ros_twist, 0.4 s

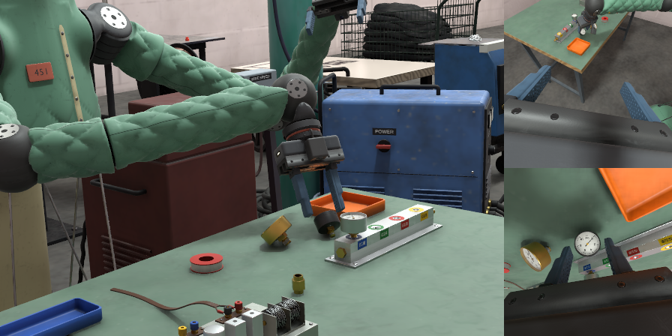R 988 -152 896, 45 -29 -85, 53 85 0, 51. L 731 346 1167, 36 -79 -49, -93 -29 -21, 110. Camera 1709 -1351 1316, -57 79 -24, 82 58 -4

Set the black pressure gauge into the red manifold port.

right_twist: {linear: {x: 0.027, y: -0.018, z: -0.050}, angular: {x: 0.00, y: 0.00, z: 0.00}}
right_gripper: {position: 0.051}
left_twist: {linear: {x: 0.000, y: 0.000, z: 0.000}, angular: {x: 0.00, y: 0.00, z: 0.00}}
left_gripper: {position: 0.110}
